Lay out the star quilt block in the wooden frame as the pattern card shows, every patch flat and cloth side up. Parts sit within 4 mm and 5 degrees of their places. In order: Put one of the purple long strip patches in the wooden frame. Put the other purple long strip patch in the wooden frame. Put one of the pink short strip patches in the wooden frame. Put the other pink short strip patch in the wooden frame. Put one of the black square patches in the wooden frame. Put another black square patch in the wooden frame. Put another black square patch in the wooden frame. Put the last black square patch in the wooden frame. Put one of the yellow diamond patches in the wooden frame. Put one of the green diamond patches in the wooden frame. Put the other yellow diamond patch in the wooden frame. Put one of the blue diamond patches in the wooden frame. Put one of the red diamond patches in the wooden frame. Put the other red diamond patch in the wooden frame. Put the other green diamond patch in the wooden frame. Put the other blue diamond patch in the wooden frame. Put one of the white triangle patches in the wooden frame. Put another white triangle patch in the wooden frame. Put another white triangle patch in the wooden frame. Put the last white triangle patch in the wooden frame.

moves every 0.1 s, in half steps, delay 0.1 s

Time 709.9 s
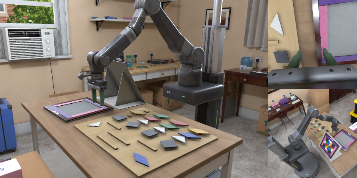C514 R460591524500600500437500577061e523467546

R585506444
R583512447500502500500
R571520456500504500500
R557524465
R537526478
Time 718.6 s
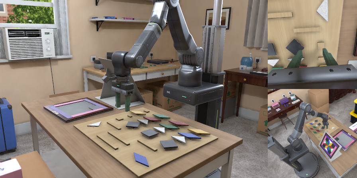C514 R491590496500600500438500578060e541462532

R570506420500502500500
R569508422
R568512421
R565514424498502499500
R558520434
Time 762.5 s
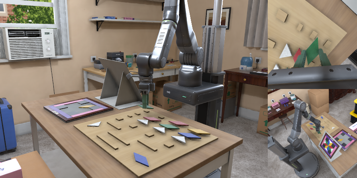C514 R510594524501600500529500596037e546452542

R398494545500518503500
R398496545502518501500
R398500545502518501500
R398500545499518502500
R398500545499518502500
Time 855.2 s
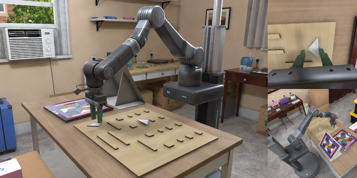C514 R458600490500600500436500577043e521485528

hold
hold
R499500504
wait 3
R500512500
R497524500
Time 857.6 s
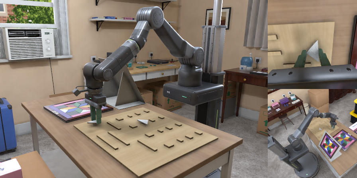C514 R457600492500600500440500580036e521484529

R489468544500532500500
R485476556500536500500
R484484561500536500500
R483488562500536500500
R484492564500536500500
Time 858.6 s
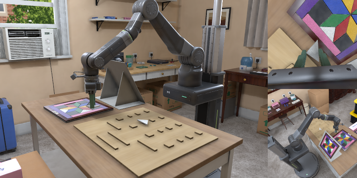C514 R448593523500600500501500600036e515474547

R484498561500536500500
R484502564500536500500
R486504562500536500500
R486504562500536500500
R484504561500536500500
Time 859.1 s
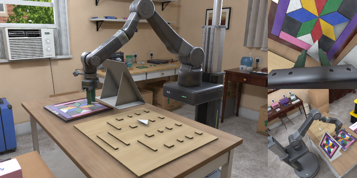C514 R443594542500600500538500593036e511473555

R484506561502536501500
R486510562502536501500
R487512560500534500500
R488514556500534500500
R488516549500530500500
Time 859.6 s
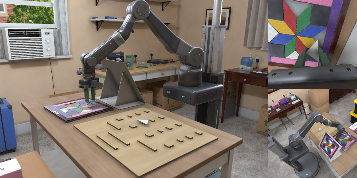C514 R439597556500600500563500577036e506475563

R491518538500524500500
R494518528500520500500
R498514516502514501500
R500508507502508501500
R500502503
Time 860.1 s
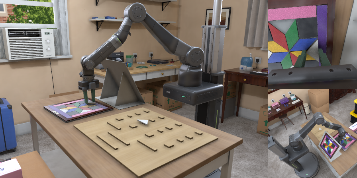C514 R437602563500600500575500566036e503478567

R502500501
hold
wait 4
R504498498
hold
hold
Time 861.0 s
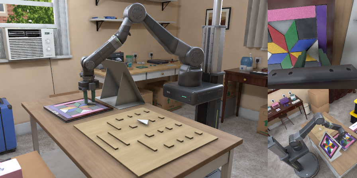C514 R437602563500600500575500566036e503478566

hold
R501502498
R501508498
R503510500
R503508500500500500510
R502502501500500500504
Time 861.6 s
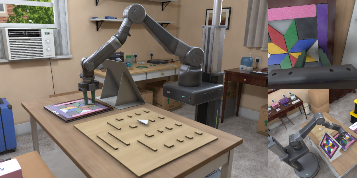C514 R437604563500600500575500566036e502479566

hold
R503498500
hold
hold
hold
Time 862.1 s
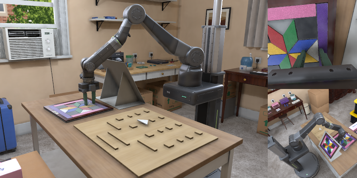C514 R437604563500600500575500566040e502479566

R504478498
R510460493500500500503
R527448478500502500500
R547448461
R565456444
R580468435500502500500
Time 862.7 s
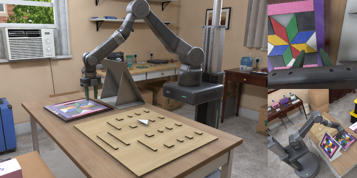C514 R444594557500600500576500565043e511469563

R583480430
R584488428500502500500
R587494428
R587494428498502499500
R586496430
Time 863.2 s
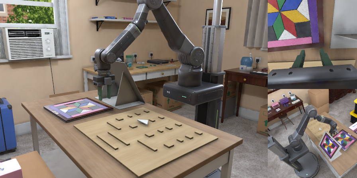C514 R467590537500600500577500564043e526460553

R586500430500502500500
R584502428500502500500
R583504430500502500500
R583506430498502499500
R585508431498502499500
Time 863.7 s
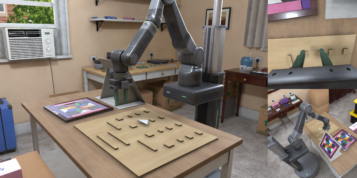C514 R489591518500600500578500562043e539457542

R583510430500502500500
R582514432500502500500
R572520442498502499500
R558524454498502499500
R540524467
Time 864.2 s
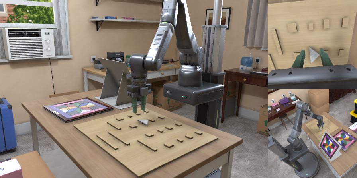C514 R510595500500600500579500561043e550459530

R525518481
R510510493
hold
hold
hold
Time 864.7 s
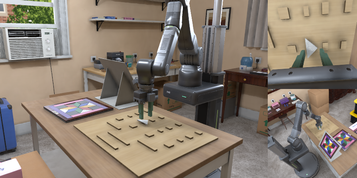C514 R515599496500600500580500561043e551461527

hold
R500498503
R499498504
hold
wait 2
R499512502
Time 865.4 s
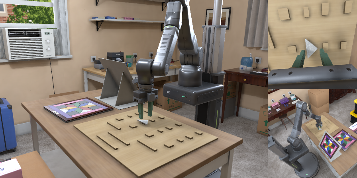C514 R514598496500600500580500560043e551461528

R498526503
R499526502
R502516501
R502506501
hold
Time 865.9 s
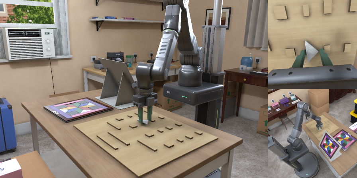C514 R514604496500600500580500561043e549464525

R500498503
R500498503500502500489
hold
hold
hold
hold
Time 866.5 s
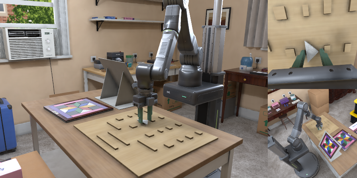C514 R514604496500600500580500560040e549464525

hold
R496490505
R491472508
R475462519499508502500
R452462534500522500500
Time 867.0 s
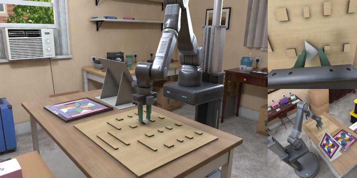C514 R512600497500600500580500559036e549461528

R430470550500532500500
R416478557500536500500
R408484561500538500500
R407488563502538501500
R407494563502538501500
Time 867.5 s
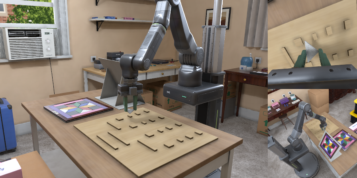C514 R492594511501600500595499532036e537460539

R410496562502538501500
R408498561499538502500
R408498561499536502500
R407500563502538501500
R407500563502538501500
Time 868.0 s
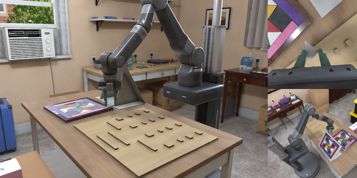C514 R466593528500600500600500497036e522465549

R410502562500538500500
R410502562500538500500
R410504559502538501500
R410506559500538503500
R410508559500538503500
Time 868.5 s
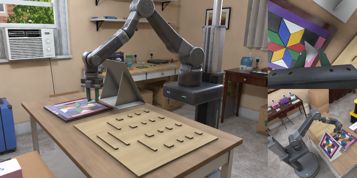C514 R441594544501600500592499461036e508476558

R410510562500538500500
R414512558500536500500
R419516554500534503500
R432518546500528503500
R448518536502524501500
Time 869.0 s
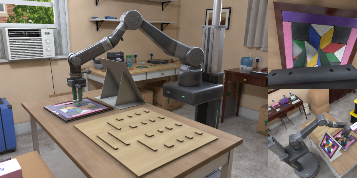C514 R418598560500600500574500433036e495492567

R465516523502518501500
R479514514500510500500
R492508507499504502500
hold
hold
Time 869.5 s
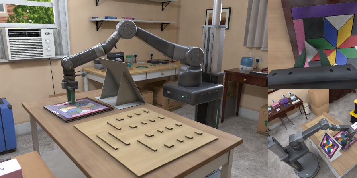C514 R410602565500600500566500425036e491498569

R503498500
hold
hold
R504498498
hold
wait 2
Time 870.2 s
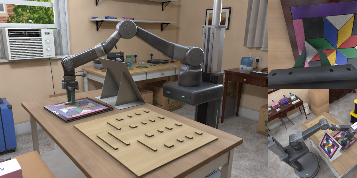C514 R410602565500600500566500425036e491498569

R502502497500502500500
R501508496
R501510498
R503506500500500500510
R503502500500500500504
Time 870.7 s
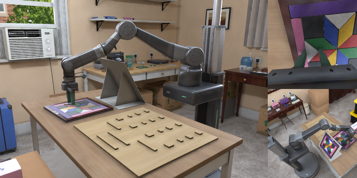C514 R410604564500600500565500424036e491500569

hold
hold
hold
hold
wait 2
R503480500
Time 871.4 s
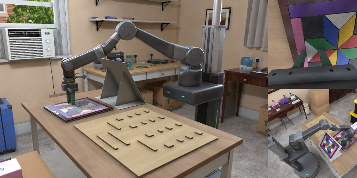C514 R410604564500600500565500424040e491500568

R503458500500500500540
R503434502500500500540
R506420505500500500540
R512408514500500500540
R521406526500500500540
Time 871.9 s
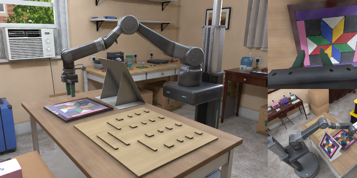C514 R411587566500600500565500424065e495489570

R535422547500500500540
R549446565500500500526
R550470566
R545486559
R533496543
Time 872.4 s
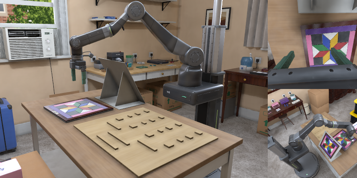C514 R422575581500600499565500424110e504473579

R523498530
R512498514
hold
hold
hold
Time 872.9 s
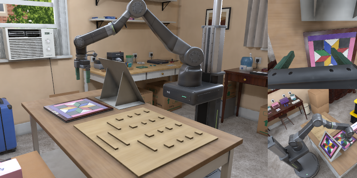C514 R424575585500600500565500424110e505470581

hold
hold
hold
hold
hold
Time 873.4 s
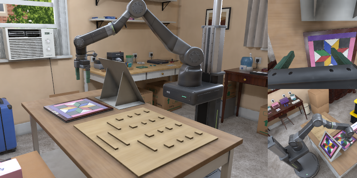C514 R424575585500600500565500424110e505470581

hold
hold
hold
hold
hold
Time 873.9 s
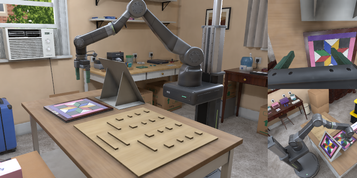C514 R424575585500600500565500424110e505470581

done
